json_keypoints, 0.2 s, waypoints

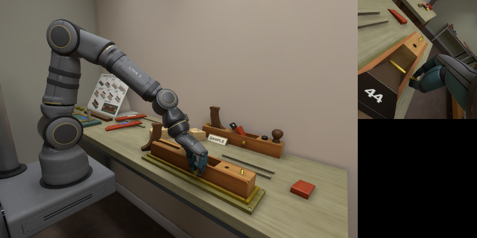R 278 -356 48, 6 0 -100, -3 -100 0, 1, tips 12 30 104, 13 50 105, 5 38 53. Base. Camera -122 -622 335, 74 62 -27, 65 -76 3
{"arm": {"points": [271.0, -355.0, 167.7, 278.5, -345.0, 47.9, 277.8, -366.2, 48.0], "thumb": [12.4, 30.1, 104.1], "index": [13.4, 50.1, 105.5], "middle": [5.4, 37.9, 52.9]}, "base": [0.0, 0.0, 0.000]}

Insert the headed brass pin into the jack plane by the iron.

{"arm": {"points": [277.4, -354.2, 167.7, 286.1, -344.9, 47.9, 285.3, -365.0, 48.0], "thumb": [18.0, 55.3, 92.2], "index": [18.1, 24.4, 92.4], "middle": [5.4, 37.9, 52.8]}}
